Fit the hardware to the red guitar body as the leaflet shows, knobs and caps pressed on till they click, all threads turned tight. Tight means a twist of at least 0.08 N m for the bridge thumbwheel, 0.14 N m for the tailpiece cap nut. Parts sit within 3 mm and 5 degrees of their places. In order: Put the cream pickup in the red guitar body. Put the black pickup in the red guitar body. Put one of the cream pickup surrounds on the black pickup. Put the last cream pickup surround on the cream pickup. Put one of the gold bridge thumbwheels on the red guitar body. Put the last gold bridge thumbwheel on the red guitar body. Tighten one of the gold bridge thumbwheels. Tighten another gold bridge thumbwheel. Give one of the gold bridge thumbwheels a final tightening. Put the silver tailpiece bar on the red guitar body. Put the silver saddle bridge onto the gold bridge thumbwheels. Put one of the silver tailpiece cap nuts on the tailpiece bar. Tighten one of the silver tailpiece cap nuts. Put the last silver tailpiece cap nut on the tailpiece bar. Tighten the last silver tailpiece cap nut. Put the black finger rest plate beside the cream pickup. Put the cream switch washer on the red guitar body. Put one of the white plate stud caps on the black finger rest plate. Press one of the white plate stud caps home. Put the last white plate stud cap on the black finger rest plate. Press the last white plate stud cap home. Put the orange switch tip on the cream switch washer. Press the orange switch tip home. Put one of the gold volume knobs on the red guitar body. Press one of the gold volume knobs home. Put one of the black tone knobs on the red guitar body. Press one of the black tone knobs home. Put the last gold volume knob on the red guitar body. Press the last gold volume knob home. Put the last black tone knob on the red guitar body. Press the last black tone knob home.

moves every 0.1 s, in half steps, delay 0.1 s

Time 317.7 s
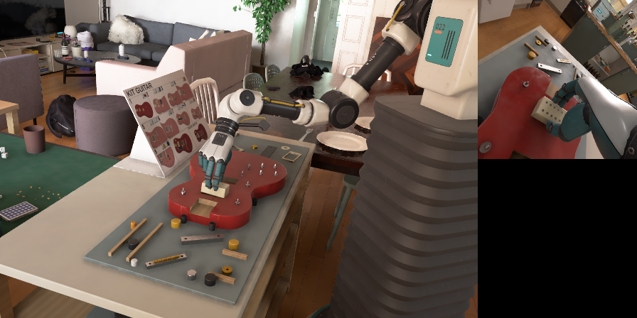C524 R495634501494600495470493405033t515523624i523571625m506571625r490543556l478542551e580585541

R499504496507500493500
R500506498
R500508498
R500508498
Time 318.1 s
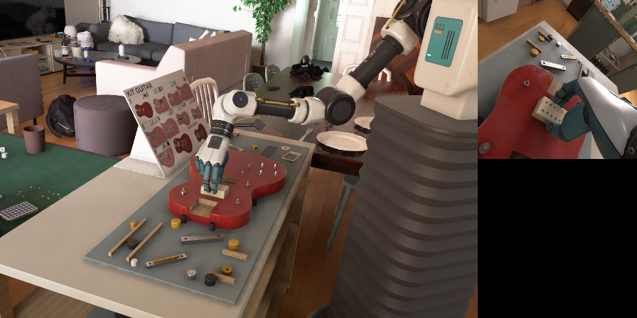C524 R494636500500600500470500405033t515523624i523571625m506571625r490543556l478542551e576582538

R502506500
hold
R502498500
hold
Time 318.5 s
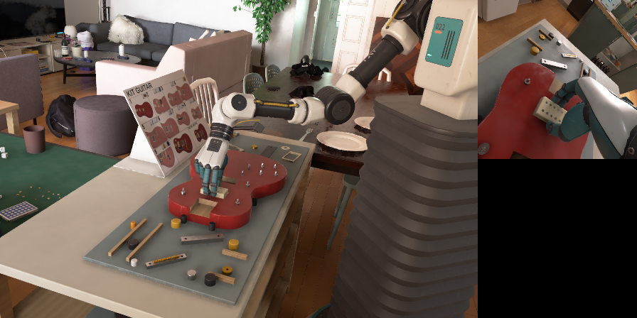C524 R494638500500600500470500405033t515523624i523571625m506571625r490543556l478542551e576581537

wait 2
Rt500512498i500493499m500493498
Rt500504500i500498500m500498500
Rt500499500i500501500m500501500
R502492498t500497500i500503500m500503500
R502488500500498500500t500496500i500505500m500505500
R502480500t500492500i500509500m500508500r500498504l501498502
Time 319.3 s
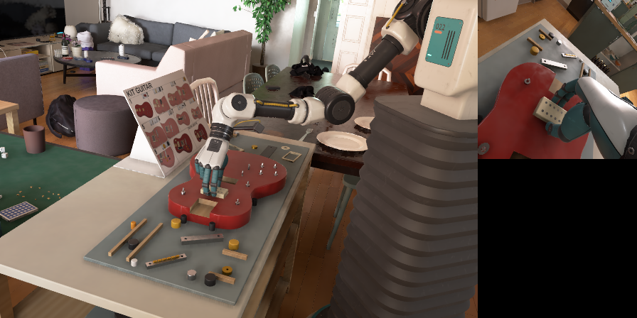C524 R494638500500600500470500405037t515520624i524572625m506572625r490543556l478542551e576581537

R503468504500502500500i500507500r500499504l501497503
R504458512500506500500t500496500r500498507l500499504
R503456538500516500500l500499503
R501462566500526500500r500500504
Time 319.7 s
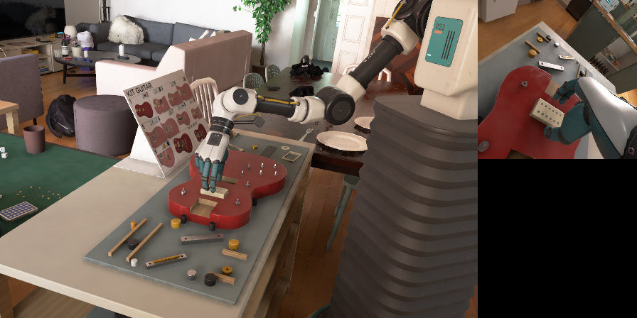C524 R494633501500600500469500405052t515513624i524581625m506580625r490541560l478539554e577582539

R501474591500534500500r500500502l500500502
R500486601500538500500r500500502l501500502
R499494605500540500500r500500502
R498496603500540500500l501500502
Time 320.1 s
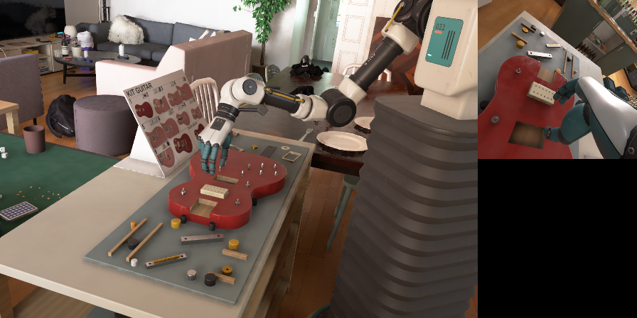C524 R494628517500600500450500413053t515513624i524581625m506580625r490540565l478539557e582587551

R499498605500540500500
R498498603500540500500
R499498605500540500500l500500501
R499496605500540500500
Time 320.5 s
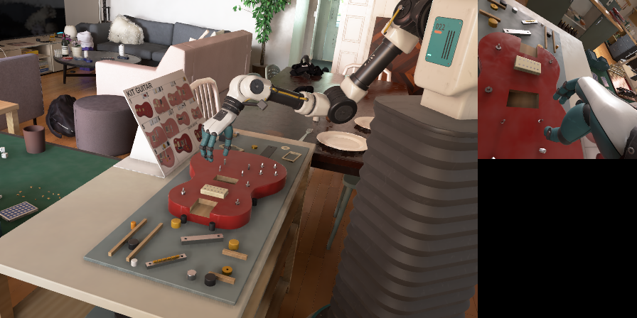C524 R493628539500600500428500431053t515513624i524581625m506580625r490541566l479539559e587588567

R501496605502540500500
R500496603502540500500
R498498603500540500500
R499498605500540502500
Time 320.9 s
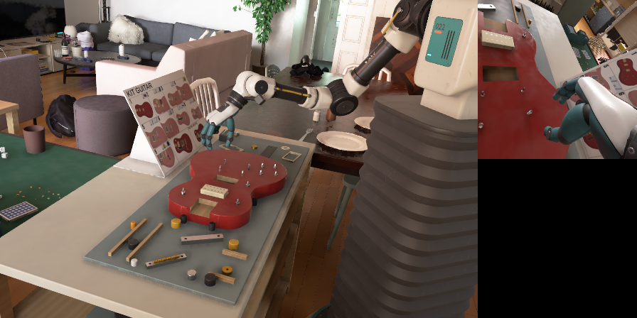C524 R493628559500600500412500453053t515513624i524581625m506580625r490541566l479539560e592585583

R499498605500540500500
R498496603502540500500
R497496605502542500500
R498498603502540500500
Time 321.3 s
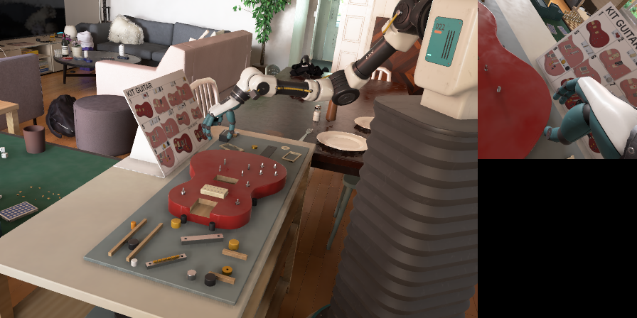C524 R492628581500600499402500479053t515513624i524581625m506580625r490541566l479539560e596580596

R498496603500540500500
R498496603500540500500
R499496595500538502500
R500498585502534502500
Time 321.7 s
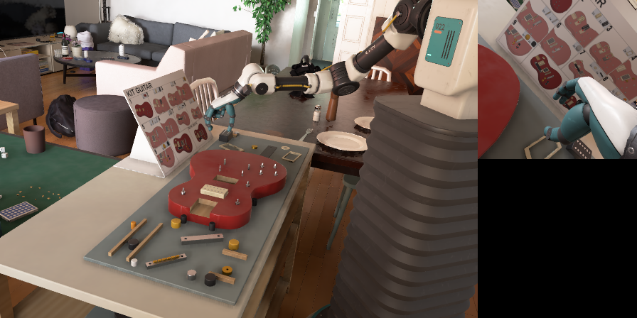C524 R492628602500600499400500507053t515513624i524581625m506580625r490541566l479539560e597573604

R501496563502524500500
R500496540502516500500
R499496518
R501498506500504500500
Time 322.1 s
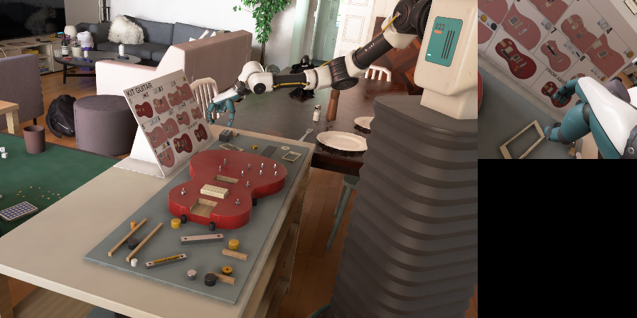C524 R492628616500600500403500525053t515513624i524581625m506580625r490541566l479539560e596570607

hold
R502496498
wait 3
R501498496
hold
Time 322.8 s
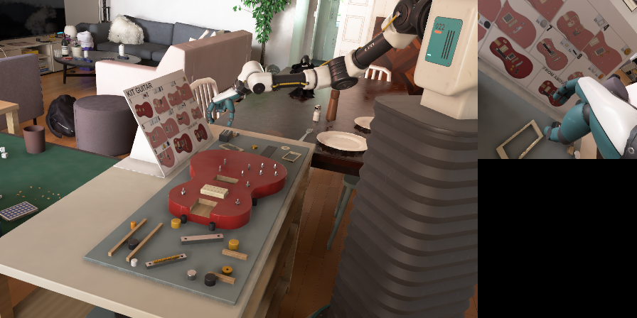C524 R492628617500600500404500526053t515513624i524581625m506580625r490541566l479539560e596570607

hold
hold
B499498500
B494493500
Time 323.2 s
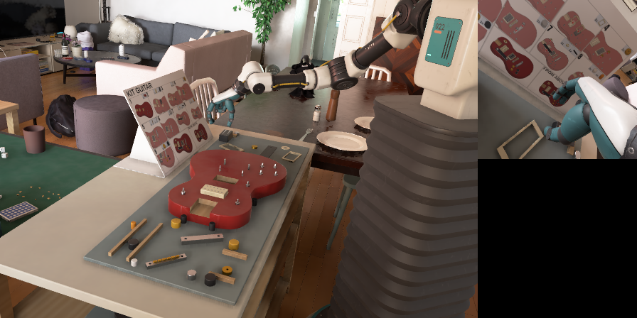C524 R492628616500600500404500526053t515513624i524581625m506580625r490541566l479539560e596570607

B489485499
B484479499
B481475499
B480474499
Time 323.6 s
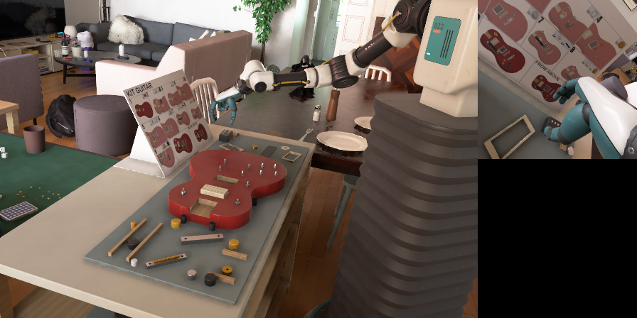C524 R494628625500600500404500526053t515513624i524581625m506580625r490541566l479539560e598570613

B482476499
B487483499
B493490499
hold
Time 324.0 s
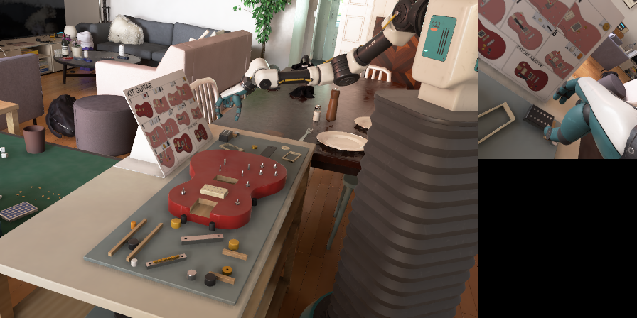C524 R499628637500600499404500527053t515513624i524581625m506580625r490541566l479539560e602570625

R497496492502500500500
hold
hold
hold
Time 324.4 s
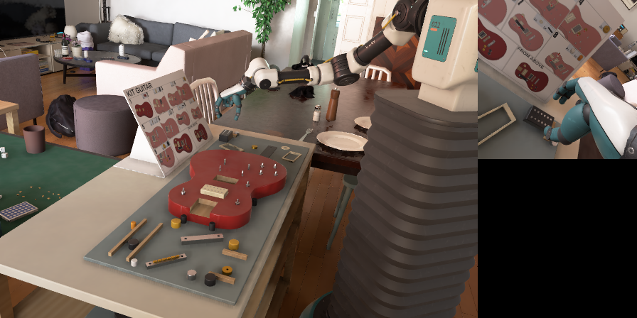C524 R498628636500600500404500527053t515513624i524581625m506580625r490541566l479539560e603571626

hold
R502496498
hold
hold
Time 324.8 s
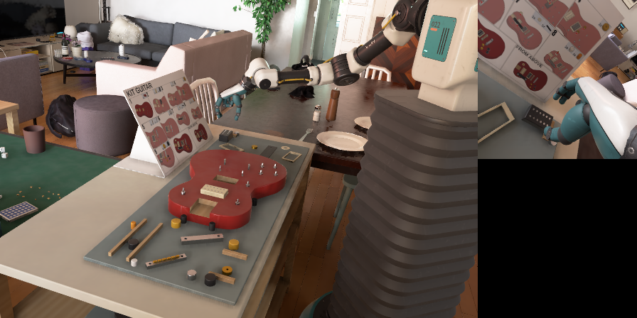C524 R498628637500600500404500527053t515513624i524581625m506580625r490541566l479539560e602571626

hold
hold
R500506500
R500520500
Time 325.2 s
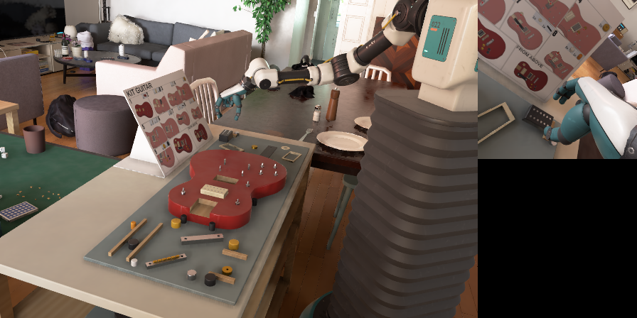C524 R498628636500600500404500527053t515513624i524581625m506580625r490541566l479539560e603571626

R500538498500498500500
R500552498
R500556498
R500554500
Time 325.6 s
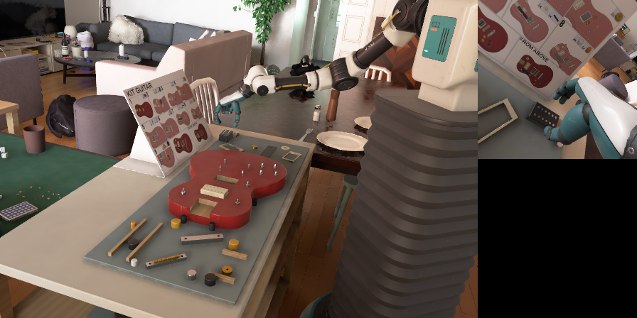C524 R498637637500600500403500526053t515513624i524581625m506580625r490541566l479539560e601574621

R500540500
R502526498
R504512497
hold
